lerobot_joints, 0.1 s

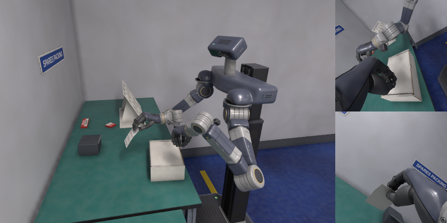R joints 12 48 -77 107 -33 -74 68, 542 51 1035, 79 12 -60, 59 10 80, 0, tips 15 43 123, 24 54 125, 6 53 125, -10 43 56, -22 42 51. L joints 76 56 -50 116 108 -101 -36, 337 218 1019, 6 -20 -98, -26 94 -21, 0, tips 14 -43 123, 22 -52 126, 4 -51 125, -13 -51 121, -28 -53 109. Torso joints 533. Base. Camera 596 1090 1552, -19 -91 -38, -98 20 1
{"right_j1.pos": 12.4, "right_j2.pos": 48.1, "right_j3.pos": -77.0, "right_j4.pos": 107.4, "right_j5.pos": -33.1, "right_j6.pos": -74.4, "right_j7.pos": 67.8, "right_grip.pos": 0, "right_thumb_x.pos": 15.4, "right_thumb_y.pos": 42.6, "right_thumb_z.pos": 123.2, "right_index_x.pos": 23.8, "right_index_y.pos": 53.8, "right_index_z.pos": 124.7, "right_middle_x.pos": 6.5, "right_middle_y.pos": 53.3, "right_middle_z.pos": 125.4, "right_ring_x.pos": -10.1, "right_ring_y.pos": 43.1, "right_ring_z.pos": 55.6, "right_little_x.pos": -21.9, "right_little_y.pos": 41.7, "right_little_z.pos": 50.8, "left_j1.pos": 75.9, "left_j2.pos": 56.1, "left_j3.pos": -49.6, "left_j4.pos": 116.3, "left_j5.pos": 107.7, "left_j6.pos": -101.2, "left_j7.pos": -35.9, "left_grip.pos": 0, "left_thumb_x.pos": 14.2, "left_thumb_y.pos": -42.7, "left_thumb_z.pos": 123.0, "left_index_x.pos": 21.6, "left_index_y.pos": -51.8, "left_index_z.pos": 125.6, "left_middle_x.pos": 4.4, "left_middle_y.pos": -50.9, "left_middle_z.pos": 124.8, "left_ring_x.pos": -12.9, "left_ring_y.pos": -51.1, "left_ring_z.pos": 121.2, "left_little_x.pos": -27.8, "left_little_y.pos": -53.0, "left_little_z.pos": 109.3, "t1.pos": 532.6, "forward.pos": 0.0, "left.pos": 0.0, "turn_left.pos": 0.0}

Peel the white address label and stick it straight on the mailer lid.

{"right_j1.pos": 3.1, "right_j2.pos": 48.9, "right_j3.pos": -76.1, "right_j4.pos": 108.0, "right_j5.pos": -33.4, "right_j6.pos": -80.4, "right_j7.pos": 67.2, "right_grip.pos": 0, "right_thumb_x.pos": 15.6, "right_thumb_y.pos": 52.0, "right_thumb_z.pos": 119.9, "right_index_x.pos": 22.6, "right_index_y.pos": 48.4, "right_index_z.pos": 122.7, "right_middle_x.pos": 5.8, "right_middle_y.pos": 46.6, "right_middle_z.pos": 122.1, "right_ring_x.pos": -10.2, "right_ring_y.pos": 43.4, "right_ring_z.pos": 55.3, "right_little_x.pos": -21.5, "right_little_y.pos": 41.7, "right_little_z.pos": 50.9, "left_j1.pos": 76.0, "left_j2.pos": 56.0, "left_j3.pos": -49.7, "left_j4.pos": 116.4, "left_j5.pos": 107.6, "left_j6.pos": -101.3, "left_j7.pos": -36.0, "left_grip.pos": 0, "left_thumb_x.pos": 14.5, "left_thumb_y.pos": -45.4, "left_thumb_z.pos": 122.7, "left_index_x.pos": 21.6, "left_index_y.pos": -49.7, "left_index_z.pos": 125.5, "left_middle_x.pos": 4.4, "left_middle_y.pos": -50.7, "left_middle_z.pos": 124.8, "left_ring_x.pos": -12.9, "left_ring_y.pos": -51.1, "left_ring_z.pos": 121.2, "left_little_x.pos": -27.9, "left_little_y.pos": -53.0, "left_little_z.pos": 109.3, "t1.pos": 533.2, "forward.pos": 0.0, "left.pos": 0.1, "turn_left.pos": 0.0}
